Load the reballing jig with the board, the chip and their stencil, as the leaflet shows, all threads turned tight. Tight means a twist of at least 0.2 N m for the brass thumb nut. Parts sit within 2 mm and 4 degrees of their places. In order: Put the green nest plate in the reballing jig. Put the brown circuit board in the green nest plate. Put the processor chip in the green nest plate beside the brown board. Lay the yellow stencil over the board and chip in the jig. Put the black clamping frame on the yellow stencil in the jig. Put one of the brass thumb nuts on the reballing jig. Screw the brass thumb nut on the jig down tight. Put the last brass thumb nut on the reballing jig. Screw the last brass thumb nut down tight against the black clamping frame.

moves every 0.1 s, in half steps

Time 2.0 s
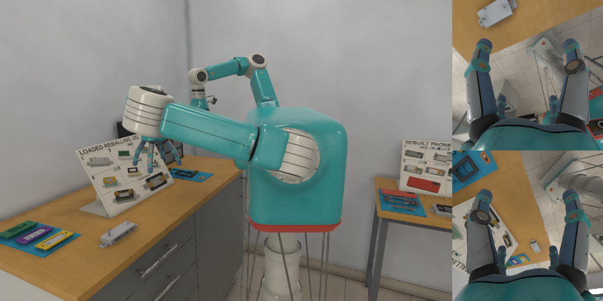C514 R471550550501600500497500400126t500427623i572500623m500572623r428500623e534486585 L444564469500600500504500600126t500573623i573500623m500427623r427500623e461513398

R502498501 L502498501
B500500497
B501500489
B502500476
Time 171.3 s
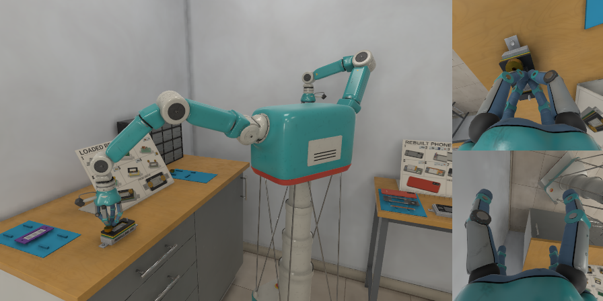C514 R618554660500600499414500450126t500427623i572500623m500572623r428500623e674482618 L400617465499600500400499494006t500509623i506500622m500490624r491500624e456520481

L533502479501498498500i505500503
L537502467i507500504
L531504459500498500500i509500505
L512502452498498499500i505500502
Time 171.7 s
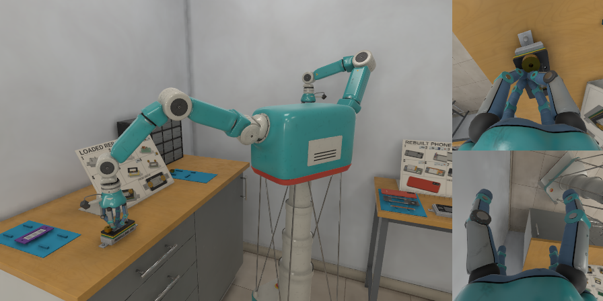C514 R618554661500600499414500450126t500427623i572500623m500572623r428500623e674482618 L406618461500600501400500493003t500506621i510500624m500490623r491500624e458517481

L491500447498496499500i500500499
L473502458t500504503i498500499m500501500
L463502470500498500500t500505503i498500499
L455498489t500501501i498500499
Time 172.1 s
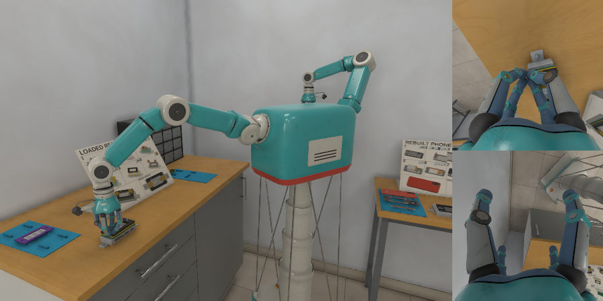C514 R618554660500600499414500450126t500427623i572500623m500572623r428500623e674482618 L404618453501600500400501492005t500509623i510500624m500491623r492500623e456524481

L453500511499496502500
L467502519t500499499
L482502520r495500502
L491500516
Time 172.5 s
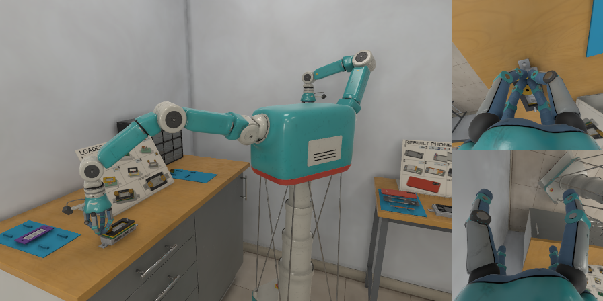C514 R618554660500600499414500450126t500427623i572500623m500572623r428500623e674482618 L396618454500600500401500490006t500510624i509500623m500490624r493500623e453528482

L490500518m500501499r499500500
L487500521
L491500524502498499500
L504502530
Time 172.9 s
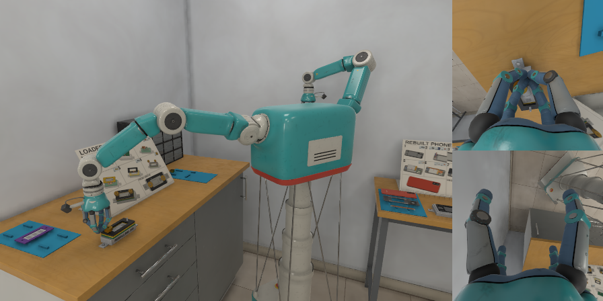C514 R618554660500600499414500450126t500427623i572500623m500572623r428500623e674482618 L394618457500600500401500489001t500509623i509500623m500494621r490500623e453529482

L516504536502498501500m500496502
L528504538502498501500
L536502532501498498500m500491504
L546502514501498498500m500492504
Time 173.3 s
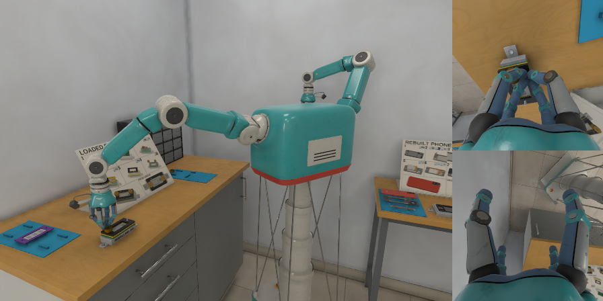C514 R618554660500600499414500450126t500427623i572500623m500572623r428500623e674482618 L397618464499600501401499488004t500509623i508500623m500492622r490500623e455523482

L556502494499496498500m500498501e521470485
L542502479m500502500
L520504481501498498500t500499500i507500503
L511500483
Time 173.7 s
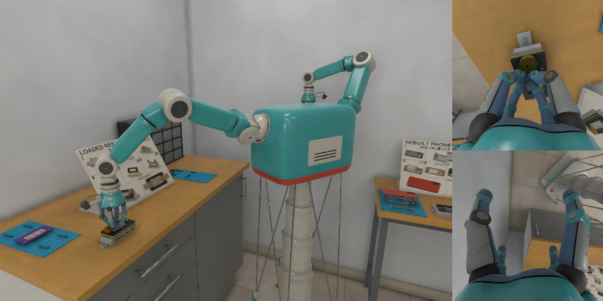C514 R618554660500600499414500450126t500427623i572500623m500572623r428500623e674482618 L404618463499600501401500487006t500509623i507500622m500490624r491500623e458518480

L513498479i503500501
L514498475i500500501
L510498472i499500500
L500500466500498500500t500503501
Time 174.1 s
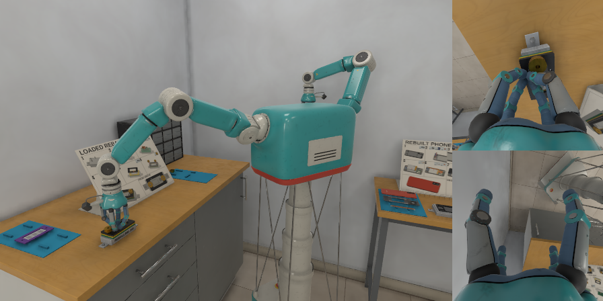C514 R618554660500600499414500450126t500427623i572500623m500572623r428500623e674482618 L407618460500600501401500487002t500506622i510500624m500491624r491500623e459518479

L485500460500496500500t500504502
L474500461
L465500469t500505503
L456498485499498502500t500501501r501500500
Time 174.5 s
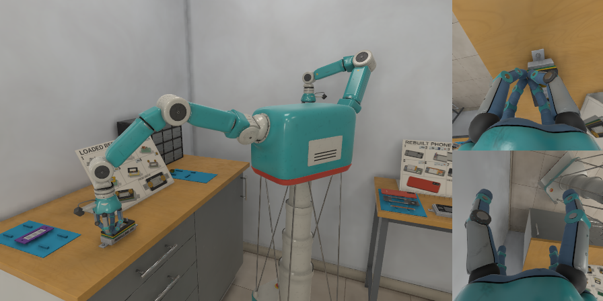C514 R619554660500600499414500450126t500427623i572500623m500572623r428500623e674482618 L404618453501600501401501485005t500510624i509500623m500491624r492500622e456523480

L448500505499496504500t500499500
L466504517t500499499
L482500518t500499499m500501499r495500503
L490498514
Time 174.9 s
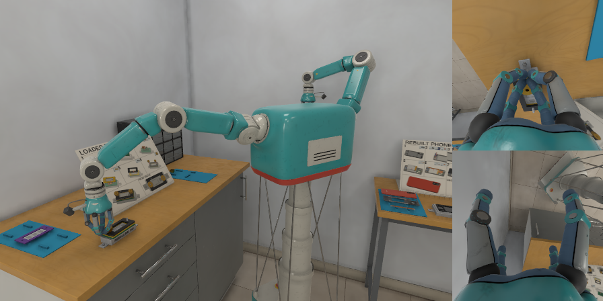C514 R618554660500600499414500450126t500427623i572500623m500572623r428500623e674482618 L397618454500600500401500484007t500510624i509500623m500490624r493500622e453528482

L489500516r498500501
L485500521502498501500m500503499
L486500527
L497502539502498499500m500503499
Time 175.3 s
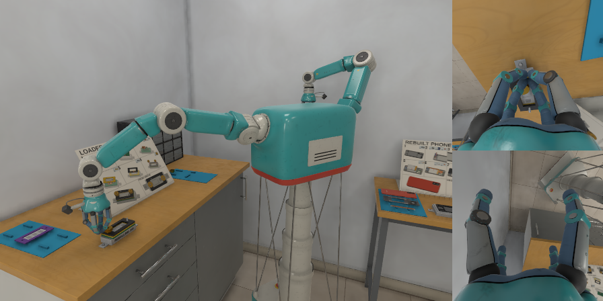C514 R618554660500600499414500450126t500427623i572500623m500572623r428500623e674482618 L394618456499600500401499483002t500509623i509500623m500494622r491500624e453529483

L513504541501496498500m500499501
L526502539m500495502
L535502531m500493503
L544502515501498498500
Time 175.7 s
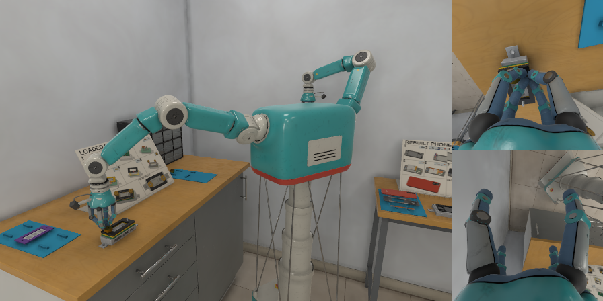C514 R618554660500600499414500450126t500427623i572500623m500572623r428500623e674482618 L396617463497600499402497482002t500509623i512500625m500493622r490500624e456523481

L562504504i496500498
L504494499501500498500i494500498
L510488503500500500500i494500498
Li495500498
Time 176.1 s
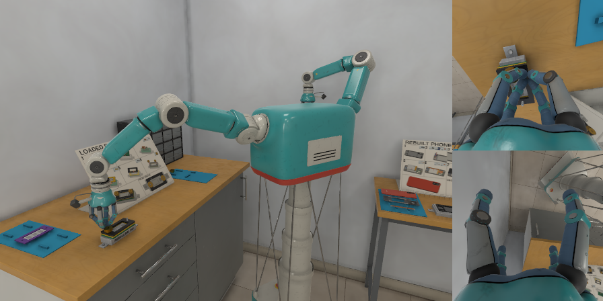C514 R618554660500600499414500450126t500427623i572500623m500572623r428500623e674482618 L396616463495600499401495484005t500509623i508500623m500491623r490500624e456522481

L505496497i499500499
hold
L496502501501498496500i501500500
L494502507501500490500i502500501m500501500
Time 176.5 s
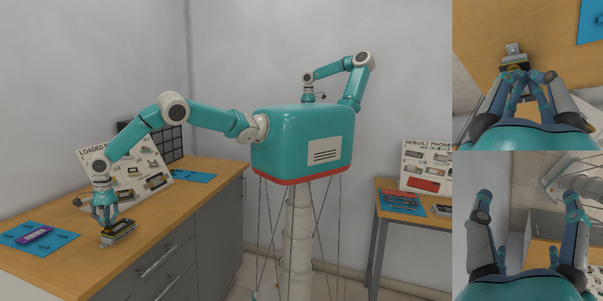C514 R618554660500600499414500450126t500427623i572500623m500572623r428500623e674482618 L397616463495600499402495483005t500509623i507500622m500490623r490500624e457521480

L494500507502500488500t500508500i511500501m500492500r492500500
L498490501t500515500i520500500m500486500r486500499
L507482492t500513500i515500500r487500500
L516484482i512500501r491500500
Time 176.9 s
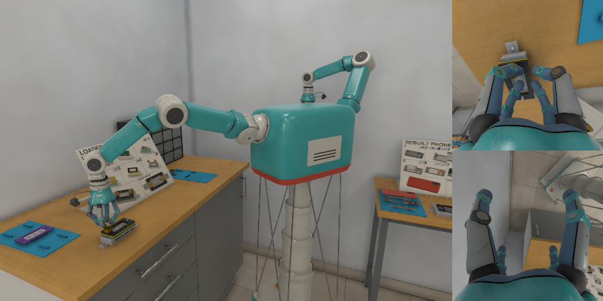C514 R618554660500600499414500450126t500427623i572500623m500572623r428500623e674482618 L396615464501600500402501482028t500521623i521500622m500480623r481500623e456523481

L518492476i504500501
L513498477i500500501
L511502483i499500500
L507502490
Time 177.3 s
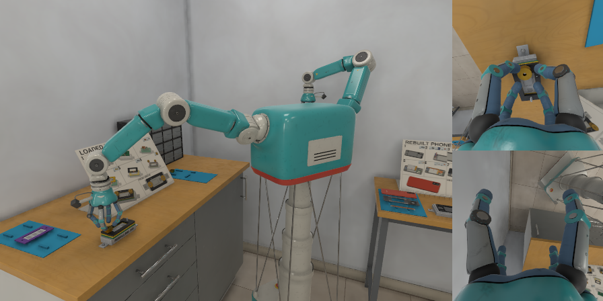C514 R618554660500600499414500450126t500427623i572500623m500572623r428500623e674482618 L400615459501600500402501482034t500524623i525500623m500477623r476500623e457521480

L504500493
hold
hold
hold
L504502501500502500500
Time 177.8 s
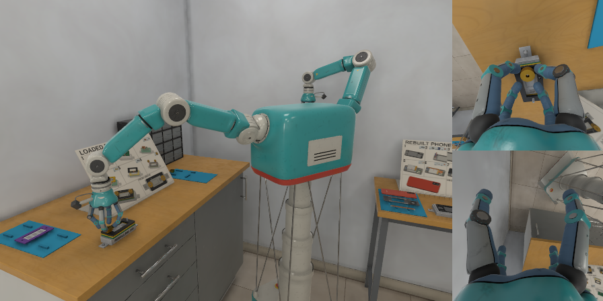C514 R618554660500600499414500450126t500427623i572500623m500572623r428500623e674482618 L400615458500600500402500482034t500524623i524500623m500476623r476500623e457521480

L505504504
L504508501500502500500
L500512500
L500512500
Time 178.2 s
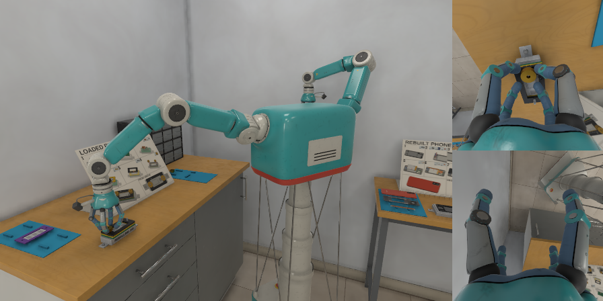C514 R618554660500600499414500450126t500427623i572500623m500572623r428500623e674482618 L401617459501600500401500484034t500524623i524500623m500476623r476500623e456522480

L500508500
hold
hold
Lt500495500i496500500m500505500r504500500
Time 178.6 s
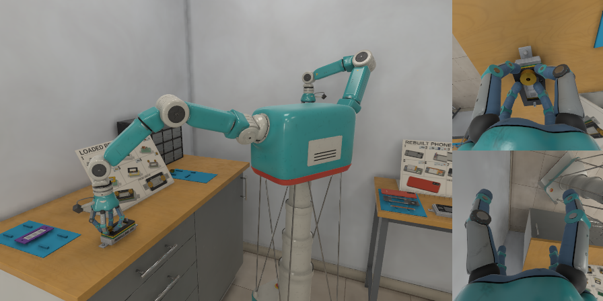C514 R618554660500600499414500450126t500427623i572500623m500572623r428500623e674482618 L401618459501600500401501484034t500524623i524500623m500477623r476500623e456523481

Lt500488500i488500500m500512500r512500500
Lt500492500i492500500m500507500r508500500
Lt500494497i492500496m500509496r509500496
Lt500487491i483500489m500518488r518500488
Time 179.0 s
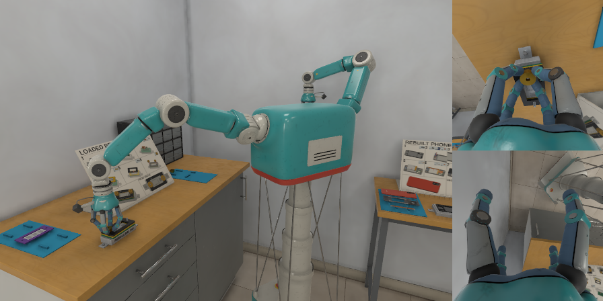C514 R618554660500600499414500450126t500427623i572500623m500572623r428500623e674482618 L401618459500600500401500484021t500518624i517500623m500483623r483500623e456523481

Lt500480486i473500481m500527480r527500480
Lt500480487
Lm500526483r526500483
L501496498500502500500m500525483r525500483
L501496498500512500500
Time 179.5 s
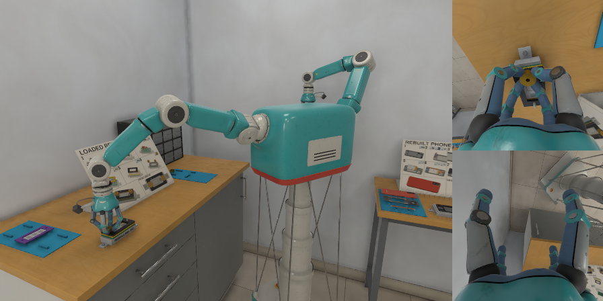C514 R618554660500600499414500450126t500427623i572500623m500572623r428500623e674482618 L401619459501600500401501484019t500517622i516500622m500484622r484500622e456523481

L502494499500526500500
L502496501500540500500
L502496501500548500500
L502494501500550500500
